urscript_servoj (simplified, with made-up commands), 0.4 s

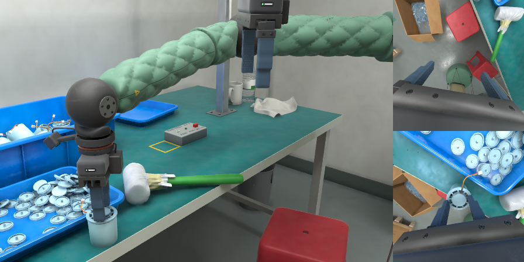R joints 93 3 -104 56 -80 80 -128, 957 138 827, 0 0 -100, 0 -100 0, 44. L joints 104 46 -84 113 105 -101 69, 681 171 1094, 0 0 -100, 0 -100 0, 110. Torso joints 557. Camera 811 760 1206, -6 -94 -34, -100 6 1
right: servoj([1.6175, 0.0450, -1.8089, 0.9697, -1.4032, 1.3938, -2.2381])
right: rq_move(154)
left: servoj([1.8150, 0.8106, -1.4656, 1.9759, 1.8301, -1.7602, 1.1988])
left: rq_move(0)
set_torso([0.557])

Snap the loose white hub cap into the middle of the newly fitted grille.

right: servoj([1.6240, 0.0447, -1.8050, 0.9687, -1.3996, 1.4020, -2.2392])
right: rq_move(225)
